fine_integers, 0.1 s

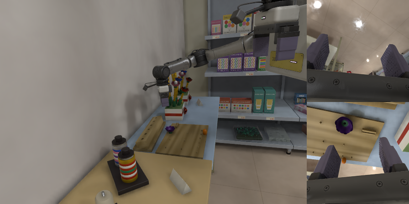R 603 -219 185, -3 0 -100, 4 -100 0, 69. L 342 327 466, 0 0 -100, 0 -100 0, 94. Base. Camera 644 832 525, 2 -95 -30, -100 1 -9
60250,-21912,18455,-31381,-628,469,6946,34184,32697,46608,31416,9,-5,9400,0,0,0

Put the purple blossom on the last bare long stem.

58894,-19769,13207,-31411,-623,214,7141,34192,32720,46616,31414,9,0,9400,-15,14,-3
